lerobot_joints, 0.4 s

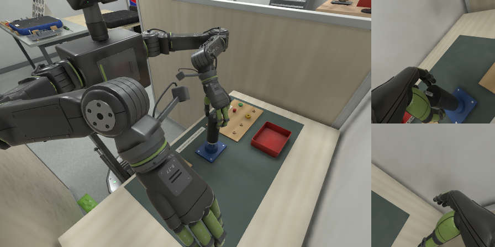R joints 108 36 -91 66 -99 73 -148, 654 -245 310, 0 0 -100, 100 0 0, 96, tips 15 -12 123, 21 106 124, 4 106 125, -13 107 122, -28 104 102. L joints 91 46 -84 119 63 -73 57, 479 111 185, 1 0 -100, -94 33 -2, 62, tips 15 -8 125, 24 -85 125, 6 -85 125, -10 -40 66, -21 -39 60. Torso joints 328. Base. Camera 739 -344 645, -49 55 -68, 77 64 -3
{"right_j1.pos": 108.3, "right_j2.pos": 35.9, "right_j3.pos": -90.8, "right_j4.pos": 65.9, "right_j5.pos": -99.3, "right_j6.pos": 73.2, "right_j7.pos": -148.5, "right_grip.pos": 100, "right_thumb_x.pos": 14.9, "right_thumb_y.pos": -12.0, "right_thumb_z.pos": 123.1, "right_index_x.pos": 21.1, "right_index_y.pos": 105.7, "right_index_z.pos": 124.2, "right_middle_x.pos": 3.9, "right_middle_y.pos": 106.3, "right_middle_z.pos": 125.3, "right_ring_x.pos": -12.6, "right_ring_y.pos": 106.7, "right_ring_z.pos": 121.6, "right_little_x.pos": -28.2, "right_little_y.pos": 104.4, "right_little_z.pos": 102.2, "left_j1.pos": 91.0, "left_j2.pos": 46.0, "left_j3.pos": -83.9, "left_j4.pos": 118.7, "left_j5.pos": 62.7, "left_j6.pos": -73.4, "left_j7.pos": 56.7, "left_grip.pos": 65, "left_thumb_x.pos": 15.1, "left_thumb_y.pos": -8.3, "left_thumb_z.pos": 124.7, "left_index_x.pos": 23.5, "left_index_y.pos": -85.3, "left_index_z.pos": 125.4, "left_middle_x.pos": 6.2, "left_middle_y.pos": -85.3, "left_middle_z.pos": 125.1, "left_ring_x.pos": -9.8, "left_ring_y.pos": -40.2, "left_ring_z.pos": 66.1, "left_little_x.pos": -21.2, "left_little_y.pos": -39.2, "left_little_z.pos": 59.6, "t1.pos": 327.6, "forward.pos": 0.0, "left.pos": 0.0, "turn_left.pos": 0.0}

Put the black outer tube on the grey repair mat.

{"right_j1.pos": 108.3, "right_j2.pos": 35.9, "right_j3.pos": -90.8, "right_j4.pos": 65.9, "right_j5.pos": -99.3, "right_j6.pos": 73.2, "right_j7.pos": -148.5, "right_grip.pos": 100, "right_thumb_x.pos": 14.9, "right_thumb_y.pos": -12.0, "right_thumb_z.pos": 123.1, "right_index_x.pos": 21.1, "right_index_y.pos": 105.6, "right_index_z.pos": 124.2, "right_middle_x.pos": 3.9, "right_middle_y.pos": 106.3, "right_middle_z.pos": 125.3, "right_ring_x.pos": -12.6, "right_ring_y.pos": 106.7, "right_ring_z.pos": 121.6, "right_little_x.pos": -28.2, "right_little_y.pos": 104.3, "right_little_z.pos": 102.2, "left_j1.pos": 90.0, "left_j2.pos": 46.3, "left_j3.pos": -84.3, "left_j4.pos": 119.0, "left_j5.pos": 61.4, "left_j6.pos": -72.6, "left_j7.pos": 57.0, "left_grip.pos": 65, "left_thumb_x.pos": 15.1, "left_thumb_y.pos": -8.2, "left_thumb_z.pos": 124.7, "left_index_x.pos": 23.5, "left_index_y.pos": -85.6, "left_index_z.pos": 125.4, "left_middle_x.pos": 6.2, "left_middle_y.pos": -84.8, "left_middle_z.pos": 125.1, "left_ring_x.pos": -9.9, "left_ring_y.pos": -40.2, "left_ring_z.pos": 66.3, "left_little_x.pos": -21.1, "left_little_y.pos": -39.2, "left_little_z.pos": 60.0, "t1.pos": 327.7, "forward.pos": 0.2, "left.pos": 0.0, "turn_left.pos": 0.0}
